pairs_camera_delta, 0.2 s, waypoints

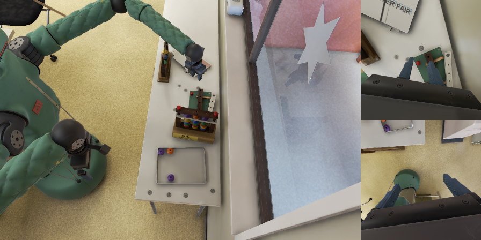R -313 144 872, -3 49 87, 10 87 -49, 110. L 90 -243 1393, 12 37 92, 77 55 -32, 37. Base. Camera 1221, 3 -49 -87

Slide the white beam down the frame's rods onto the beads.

R: position x=+0 y=+0 z=+0 | L: position x=+25 y=+43 z=-5 rotation rx=-3.9 ry=-6.6 rz=-7.8 | base forward=+0 left=+0 turn_left=+0.0
